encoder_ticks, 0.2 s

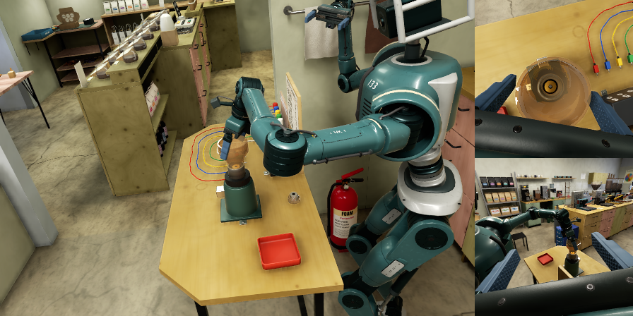R joints 50 43 24 118 -53 90 -16, 306 -244 521, 19 98 -7, 96 -18 21, 110. L joints 99 46 -86 106 -99 85 55, 516 181 252, 37 -4 -93, -10 -100 0, 110. Torso joints 411. Base. Camera 87 1086 798, 36 -78 -51, -93 -35 -12
2612,2539,2326,3385,1444,3077,1869,110,3170,2572,1066,3255,917,3016,2672,110,411,0,0,2048

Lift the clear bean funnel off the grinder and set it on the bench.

2612,2539,2327,3385,1444,3077,1869,110,3162,2573,1062,3258,910,3008,2675,110,411,0,0,2048
